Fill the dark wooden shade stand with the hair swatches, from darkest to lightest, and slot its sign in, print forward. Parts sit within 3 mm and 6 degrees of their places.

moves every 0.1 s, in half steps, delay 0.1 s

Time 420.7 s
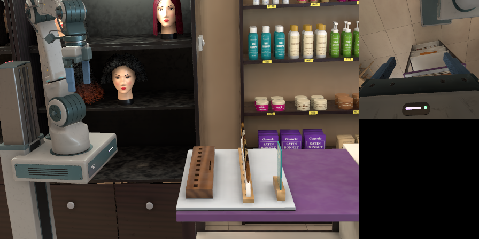C515 R420571619500600500520500598110e375512695

hold
B504500500
B515500500
B530500500
B544500500
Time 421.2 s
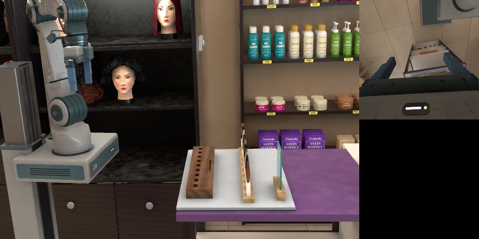C515 R423571618501600500520500598110e377512694

B555500500
B560500501
B561500501
B558500501
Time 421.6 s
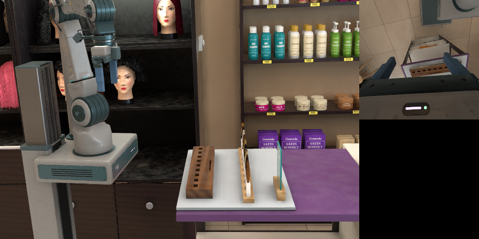C515 R446571613500600500520500598110e398512690

B551500500
B539500500
B525500500
hold
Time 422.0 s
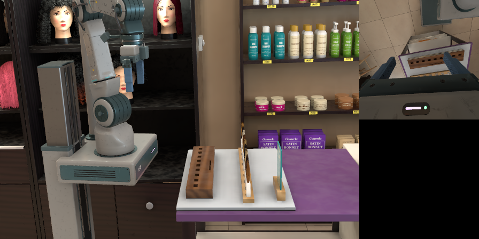C515 R466571609500600500520500598110e419512686

hold
hold
hold
hold
